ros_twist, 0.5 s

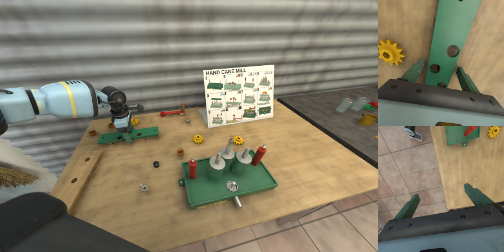R 490 -349 308, -1 -1 -100, 86 51 -1, 110. L 554 441 24, 1 0 -100, -87 -50 0, 80. Base. Head 17 41. Camera 209 25 474, 72 22 -66, 29 -96 0

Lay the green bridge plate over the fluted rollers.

right_twist: {linear: {x: 0.000, y: 0.000, z: 0.000}, angular: {x: 0.00, y: 0.00, z: 0.00}}
right_gripper: {position: 0.110}
left_twist: {linear: {x: 0.000, y: -0.009, z: 0.012}, angular: {x: 0.01, y: 0.00, z: 0.00}}
left_gripper: {position: 0.049}
cmd_vel: {linear: {x: 0.000, y: 0.000}, angular: {z: 0.000}}
head: {pan: 0.00, tilt: 0.00}
